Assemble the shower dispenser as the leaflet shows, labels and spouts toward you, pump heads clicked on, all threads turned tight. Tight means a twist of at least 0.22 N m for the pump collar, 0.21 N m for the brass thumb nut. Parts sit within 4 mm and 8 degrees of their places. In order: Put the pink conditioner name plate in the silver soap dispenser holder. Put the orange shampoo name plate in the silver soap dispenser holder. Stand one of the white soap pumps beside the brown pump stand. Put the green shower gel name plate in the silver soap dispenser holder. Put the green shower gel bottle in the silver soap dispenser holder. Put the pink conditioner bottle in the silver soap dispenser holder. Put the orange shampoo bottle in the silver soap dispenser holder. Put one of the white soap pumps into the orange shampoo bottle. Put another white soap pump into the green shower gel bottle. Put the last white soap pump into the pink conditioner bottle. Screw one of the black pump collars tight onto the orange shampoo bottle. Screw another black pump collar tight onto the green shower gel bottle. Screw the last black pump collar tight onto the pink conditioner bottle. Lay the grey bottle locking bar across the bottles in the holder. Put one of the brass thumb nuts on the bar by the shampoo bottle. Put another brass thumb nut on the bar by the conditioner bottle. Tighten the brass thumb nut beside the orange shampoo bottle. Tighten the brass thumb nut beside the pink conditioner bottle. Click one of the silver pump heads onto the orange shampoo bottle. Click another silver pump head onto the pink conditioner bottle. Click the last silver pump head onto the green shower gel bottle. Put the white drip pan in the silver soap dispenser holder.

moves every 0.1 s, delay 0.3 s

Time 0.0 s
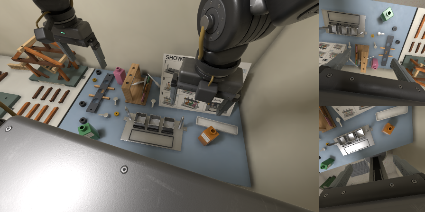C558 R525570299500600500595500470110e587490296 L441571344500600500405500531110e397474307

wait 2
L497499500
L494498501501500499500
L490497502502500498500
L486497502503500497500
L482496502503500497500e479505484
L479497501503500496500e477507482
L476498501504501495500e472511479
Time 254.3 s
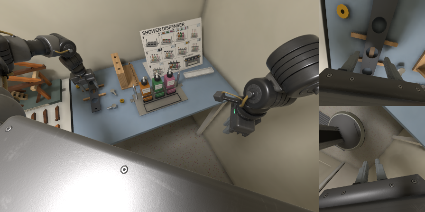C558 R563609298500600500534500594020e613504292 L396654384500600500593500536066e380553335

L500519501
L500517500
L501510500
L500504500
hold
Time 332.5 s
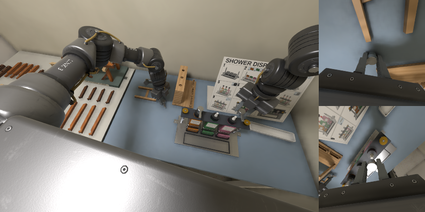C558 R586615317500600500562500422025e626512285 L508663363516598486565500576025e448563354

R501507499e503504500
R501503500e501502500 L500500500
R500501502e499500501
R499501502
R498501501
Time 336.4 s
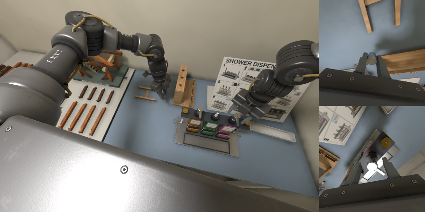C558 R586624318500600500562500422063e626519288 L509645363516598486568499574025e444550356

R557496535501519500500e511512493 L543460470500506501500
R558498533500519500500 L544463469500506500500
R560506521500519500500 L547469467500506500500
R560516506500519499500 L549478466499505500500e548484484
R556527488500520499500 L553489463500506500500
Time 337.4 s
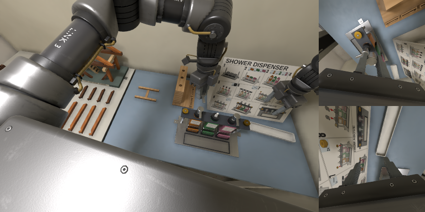C558 R637632331500600499506499400063e640532277 L550609333511598483582501558025e482527344

R531532473500515500500 L511508492500501499500
R522527480500511500500 L503503498
R511515490
R503505497500502499500
hold
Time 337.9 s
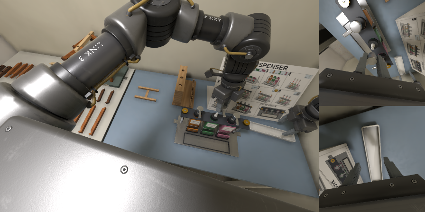C558 R658651313500600500474500403063e649546264 L566613321511598482585500553025e498531335

hold
R500509500500501500500 L499500501500504500500
R501519500500502500500 L499501501500508500500
R501521500 L499508501500507500500
R501515501 L500514500
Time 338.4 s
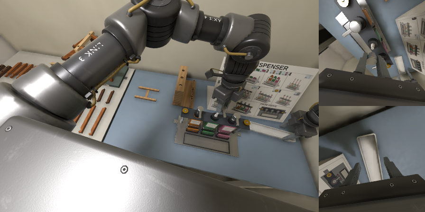C558 R661655311500600500469500405063e650549262 L567613321511598482585500552025e499531334

R500507500 L499516500
L499515500
R499500500 L499513500
L500511499
L500507500
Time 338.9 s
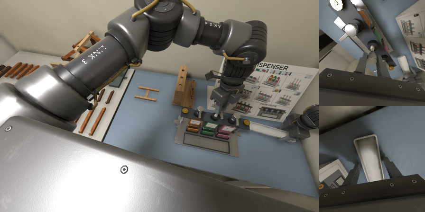C558 R661663311500600500467500406063e648554264 L566618321510598481589500545025e500534334

hold
hold
hold
hold
R501500501
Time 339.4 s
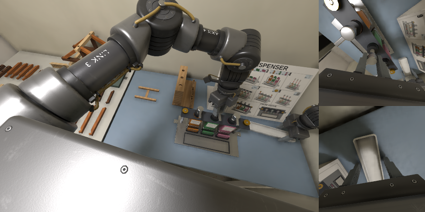C558 R661663311500600500467500406063e648554265 L567622322510598481589500546025e500537334

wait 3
L500506500
L500510500
L500514500
L499516500
L499515500
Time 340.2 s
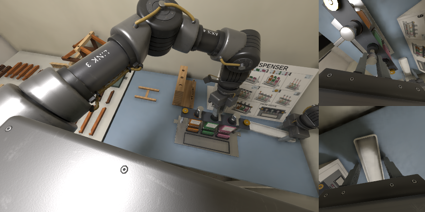C558 R662663311500600500467500406063e648554265 L567623322510598481589500546025e500537334

hold
hold
L500508500
L500505500
L500502500
L499499500
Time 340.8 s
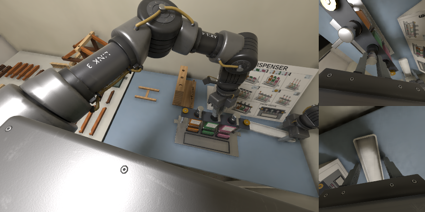C558 R662663311500600500467500406063e649554265 L567624322511598481589499546025e501539335

L499498500
hold
hold
R499500500500500500497
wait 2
R500499500500500500497
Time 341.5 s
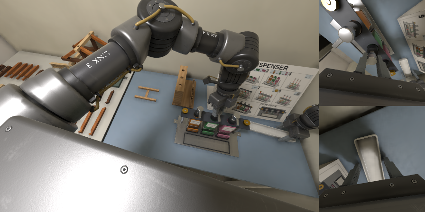C558 R661663311500600500467500406063e648554265 L566624321510598481589500546025e500538334

hold
R500499500500500500497
hold
R499500499500500500497
hold
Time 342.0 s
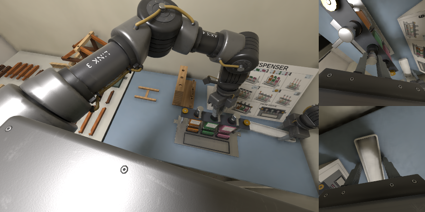C558 R661663311500600500467500406057e648554265 L566624321510598481589500546025e500538334

R499500500500500500497
hold
R500500500500500500497
hold
R500500499500500500497
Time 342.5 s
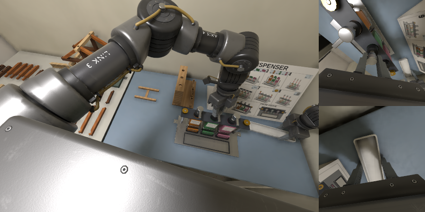C558 R661664311500600500467500406050e648554265 L566624321510598481589500546025e500538334

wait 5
R499500499
hold
hold
hold
R488488497500510500500 L500499500500500500513
R475475495500522500500
R464463493500531500500
R458457491500536500500 L498497500
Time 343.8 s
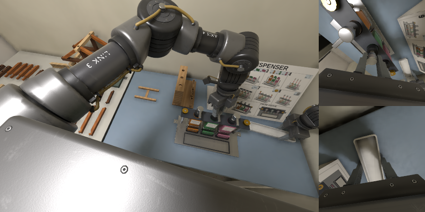C558 R661663310500600499466500406049e648554264 L566624321510598481589500546025e500538334

R454453491500540500500 L496486504
R453453491500541500500e504479489 L493475511
R453453491500541501500e501477495 L483477527
R452452490500542501500e498477500 L473487543
R451452490499542501500e494468507 L467499553e474493516
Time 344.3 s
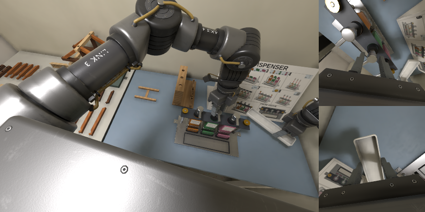C558 R641643307500600500418501443049e653546255 L566620323510598481589500546038e500537335

R451453491499541500500e490460513 L469506551
R451456491499541501500e485456517 L479517534
R448462488499541501500e482461520 L489526516
R443473487499541501500e478470528 L497520505
R438487486499542501500e472480538
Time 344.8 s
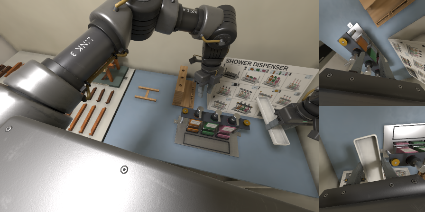C558 R617619302501600501401501513049e651530256 L553618345510598481589500546038e489531341

R434499487499541501500e465487548
R435506488499540501500e459493552
R445507489499533501500
R457506491499526501500
R463506492500523501500e458484531
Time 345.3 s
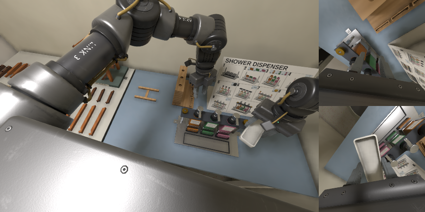C558 R586610296501600500436500577049e639516273 L551624348510598481589500545038e487536343

R462508492500523501500e432454529
R457511491500528500500e412450530
R452516492500533499500e417480533 L498500500500500500500
R460529494500532500500e442517533 L498500500
R475542498500527501500e470546531
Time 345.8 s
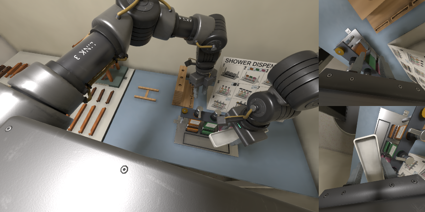C558 R563614292500600500479500598049e613507293 L551624347510598481589500545038e486535343

R492554502500517501500e497569527
R499561506e518588519 L503500500
R502562512e529590507
R504557517500500500500e526574498 Le500501500
R506539524e520542495
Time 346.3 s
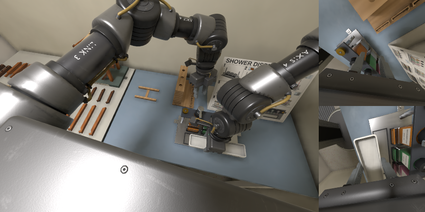C558 R549634291500600500523500597049e589518309 L551624347510598481589500545038e488535343

R508520527e512515495
R506508520
hold
hold
hold
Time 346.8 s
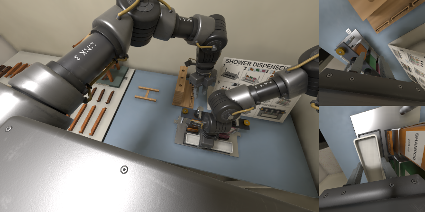C558 R552656301500600500523500597049e599549310 L551624347510598481589500546038e488536343

hold
R498503501e501506500
R497507501e500513499
R498509501e502515498
R499507501e501512498
R500507499e503510498
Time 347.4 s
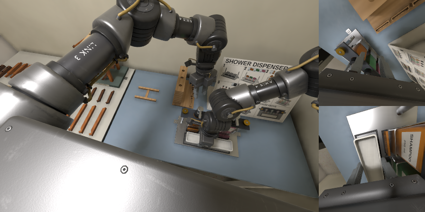C558 R552656303500600500523500597049e600549309 L551624347510598481589500545038e488536343

R500507499e501510498
R500506500e498507499
R500505500
hold
hold
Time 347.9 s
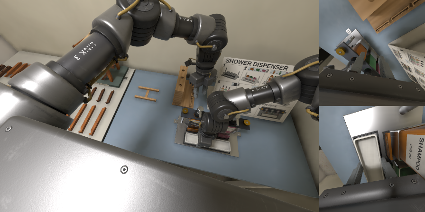C558 R551660303500600500523500597049e601556308 L551624347510598481589500545038e488536343

R500500500
hold
R500500500500500500507 L499498501
L495490507
L491480514
L487471521
R500497500 L485467525
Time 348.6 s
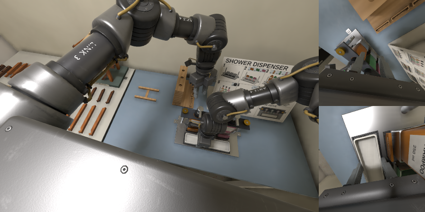C558 R551662303500600500523500597049e601557308 L551624348510598481589500545038e488535343

R500483500 L486470522
R500465500 L489475518
R499449500 L494486509
R500438499e500443499 L498494503
R502432500
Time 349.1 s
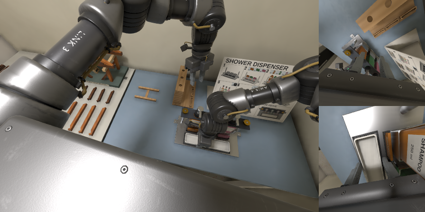C558 R551659303500600500523500597056e602554308 L545610358510598481589500546038e483526344

R505432502
R513435506 L500501500
R523437511
R532441514
R537444516e531457458
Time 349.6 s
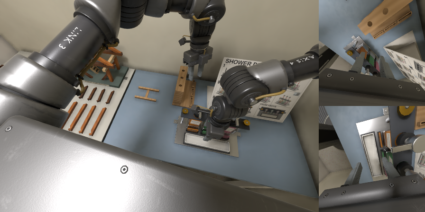C558 R552628303500600501523500597056e604527306 L543607360510598481589500545038e483524343

R538446518
R537448517
R531457514
R524467511
R514481507
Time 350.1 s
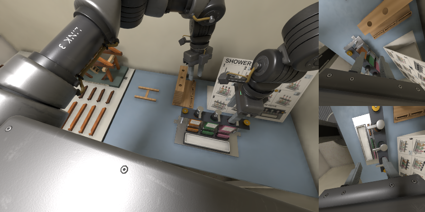C558 R568597310500600500523500597056e619503286 L543607360510598481589500545038e483524343

hold
hold
hold
R500500500
hold
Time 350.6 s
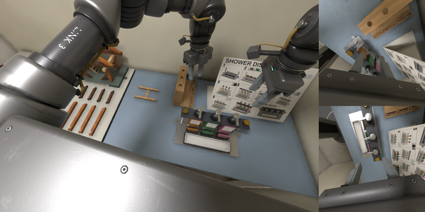C558 R579583315500600500523500597056e624496276 L543606360510598481589500545038e483524343

hold
hold
hold
hold
hold
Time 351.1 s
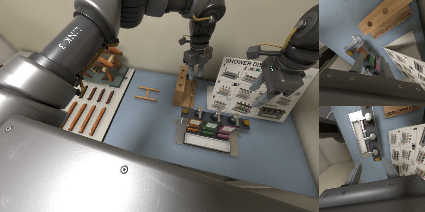C558 R579583315500600500523500597056e624496277 L543606360510598481589500545038e483524343

hold
hold
hold
hold
hold
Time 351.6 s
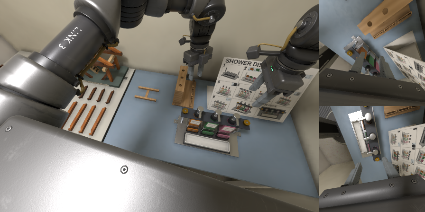C558 R579583315500600500523500597056e624496277 L543606360510598481589500545038e483524343

done
